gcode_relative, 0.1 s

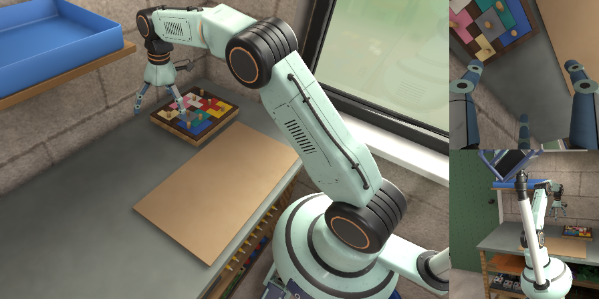R -156 -617 175, -1 0 -100, 90 43 -1, 142, tips 0 -81 147, 70 40 147, -70 40 147. Base. Camera 430 -88 737, -64 -33 -69, -51 86 7

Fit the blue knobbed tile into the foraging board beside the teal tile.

G91 G1 X1.1 Y-0.1 Z0.2
